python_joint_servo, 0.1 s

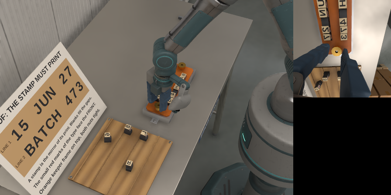R joints -3 25 122 0 32 -48, 476 25 61, 0 0 -100, -77 63 0, 36. Torso joints 180. Base. Camera 446 913 1129, 6 -65 -76, -100 -10 0
arm.servo_j([-0.055, 0.442, 2.137, 0.006, 0.557, -0.837])
arm.gripper.move(0.036)
torso.move(0.180)
base.move(0.000, 0.000, 0.000)

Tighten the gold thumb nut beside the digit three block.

arm.servo_j([-0.037, 0.438, 2.145, 0.007, 0.555, -1.359])
